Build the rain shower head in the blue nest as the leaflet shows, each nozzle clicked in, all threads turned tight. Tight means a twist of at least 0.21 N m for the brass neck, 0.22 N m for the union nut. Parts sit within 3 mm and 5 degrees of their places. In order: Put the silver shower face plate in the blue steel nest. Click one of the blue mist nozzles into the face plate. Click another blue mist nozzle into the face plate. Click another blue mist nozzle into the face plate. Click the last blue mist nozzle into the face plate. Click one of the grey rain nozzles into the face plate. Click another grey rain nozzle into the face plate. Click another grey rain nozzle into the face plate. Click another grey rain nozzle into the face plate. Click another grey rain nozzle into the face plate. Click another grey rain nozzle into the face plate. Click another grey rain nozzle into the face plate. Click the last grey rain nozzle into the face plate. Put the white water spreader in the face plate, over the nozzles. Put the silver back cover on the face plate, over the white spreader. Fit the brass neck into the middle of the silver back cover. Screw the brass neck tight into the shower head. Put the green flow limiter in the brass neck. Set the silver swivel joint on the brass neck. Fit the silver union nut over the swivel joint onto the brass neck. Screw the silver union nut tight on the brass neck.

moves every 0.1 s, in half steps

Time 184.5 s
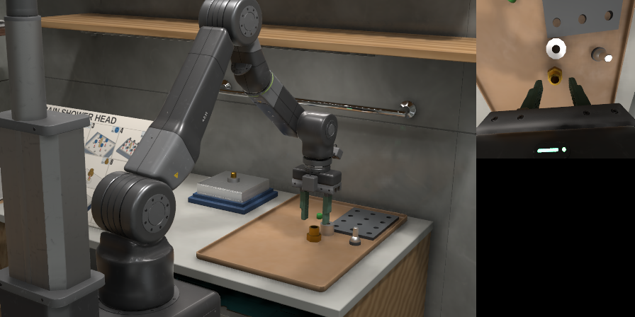C516 R546658661500600500583500445047e494533621

hold
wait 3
R498500501
hold
hold
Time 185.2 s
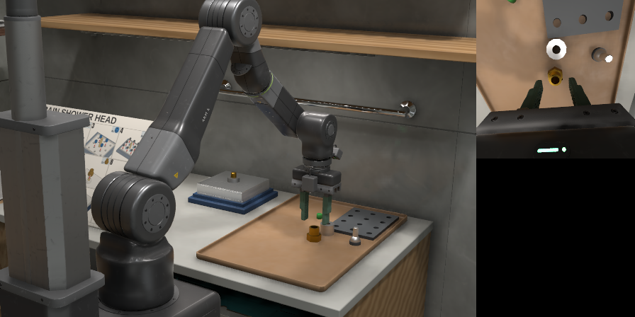C516 R546658661500600500583500445047e494533621

R497498499
hold
R497504499
R499514498
R500522500
R500528500
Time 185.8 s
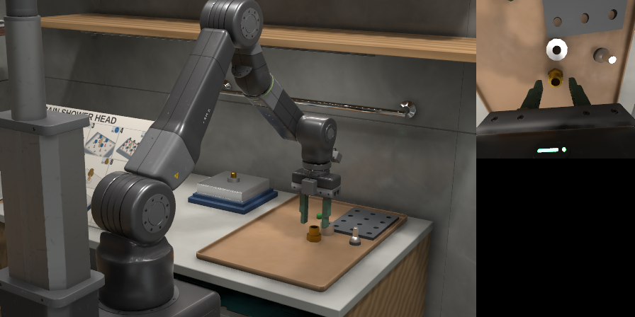C516 R546661661500600500583500445047e495535622

R497530499
R497532499
R499526498
R499520498
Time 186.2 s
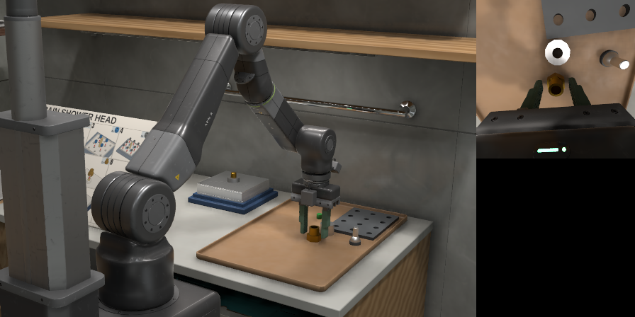C516 R546668661500600500583500445047e497538625

R499512498
hold
hold
R497498499500500500460
R497498499500500500460
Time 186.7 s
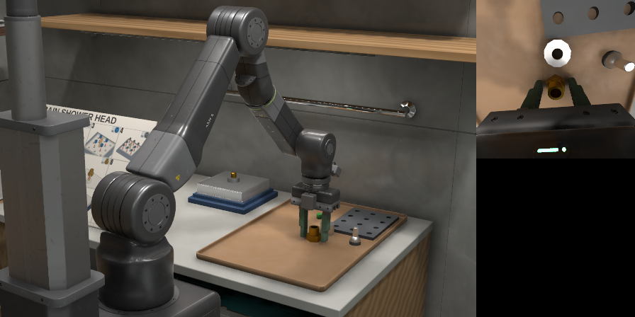C516 R546669661500600500583500445047e498539626

R499498498500500500460
R499498498
R499498498500500500460
R497498499500500500490
R498496501500500500490
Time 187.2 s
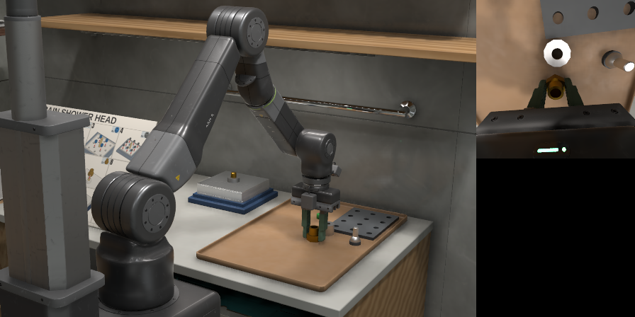C516 R546669661500600500583500445032e498539626

R495486504500500500490
R488472514
R476460536500498500500
R462454558
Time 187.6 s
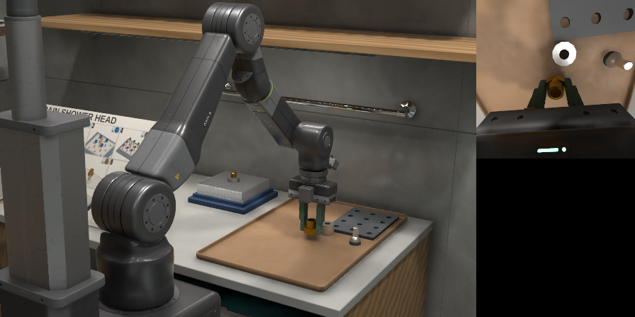C516 R543664665500600500584500445032e494537626

R450456576500496500500
R443460585500494500500
R440464589500492500500
R440468589500490500500
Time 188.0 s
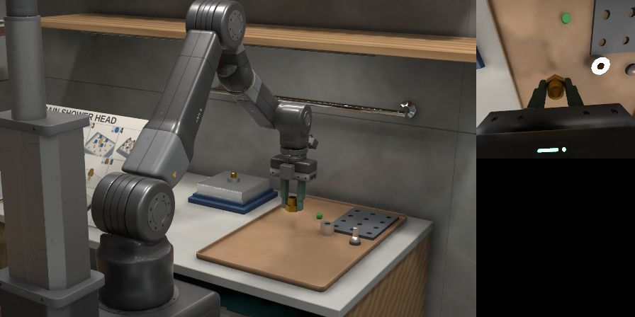C516 R532656683500600499586499448032e485536630

R440470589503490501500
R441472591503488501500
R441474591500486500500
R441476591500486500500
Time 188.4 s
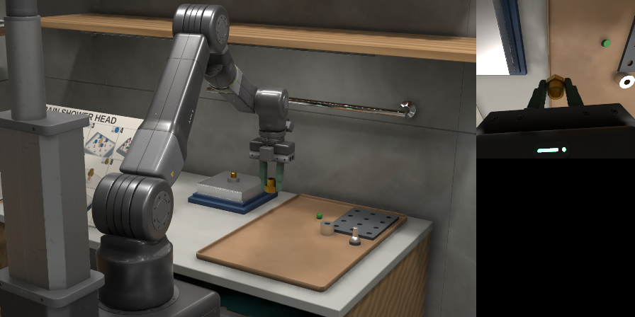C516 R519650702500600499590499456032e477540638

R441476591501488502500
R441478591501488502500
R441482591502488499500
R440486589502490499500
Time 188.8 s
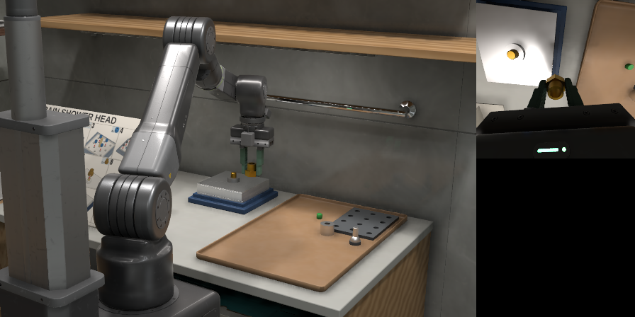C516 R506646723500600499594499465032e471547647

R445494585502492499500
R452504575501494502500
R467514549501496502500
R484518524502496499500
